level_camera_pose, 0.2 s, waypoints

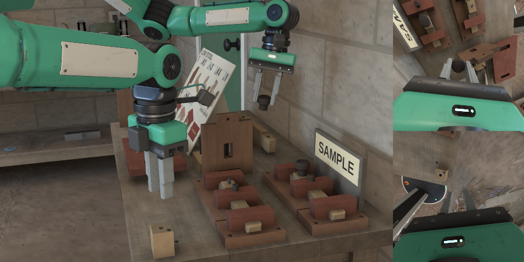R -72 328 732, 0 100 0, 60 0 -80, 28. L 161 285 1156, -21 97 -14, -94 -16 29, 32. Base. Camera 495, -1 30 95, 100 4 0
R482582433500600500560500420028 L540571539479597486406484529032 B500500500

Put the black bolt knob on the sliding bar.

R482582433501600501559500419028 L538571535481598491402480492000
